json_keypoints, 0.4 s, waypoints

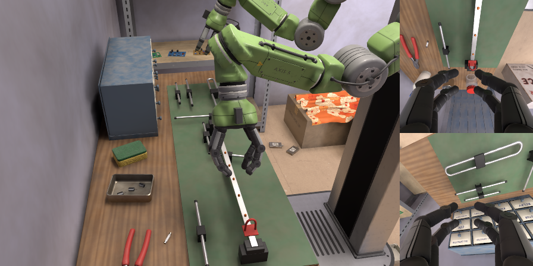R 479 -378 200, 41 -12 -91, 28 96 0, 29, tips 18 -23 146, 18 22 146, -18 23 146, -18 -23 146. L 509 313 198, -1 42 -91, -100 0 1, 29, tips 18 23 147, 18 -22 146, -18 -22 146, -18 23 146. Base. Camera 660 844 683, -11 -80 -58, -99 14 -1
{"right": {"points": [429.9, -363.8, 308.7, 472.0, -401.5, 200.1, 485.5, -354.2, 200.0], "thumb": [18.4, -22.8, 146.4], "index": [18.4, 22.5, 146.4], "middle": [-18.4, 22.6, 146.5], "ring": [-18.4, -22.5, 146.5]}, "left": {"points": [509.4, 262.4, 306.4, 484.0, 312.8, 197.7, 533.2, 313.0, 197.4], "thumb": [18.4, 22.7, 146.8], "index": [18.4, -22.4, 146.5], "middle": [-18.4, -22.4, 146.5], "ring": [-18.4, 23.0, 146.4]}, "base": [0.0, 0.0, 0.000]}

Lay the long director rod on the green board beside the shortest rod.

{"right": {"points": [430.4, -364.7, 308.2, 472.3, -402.7, 199.4, 486.1, -354.5, 199.5], "thumb": [18.4, -23.3, 147.1], "index": [18.4, 23.3, 147.0], "middle": [-18.4, 23.3, 147.0], "ring": [-18.4, -23.3, 147.0]}, "left": {"points": [591.1, 298.5, 186.6, 566.5, 349.0, 77.8, 615.9, 349.0, 77.8], "thumb": [18.4, 22.8, 146.8], "index": [18.4, -22.7, 146.6], "middle": [-18.4, -22.7, 146.6], "ring": [-18.4, 23.3, 146.5]}}
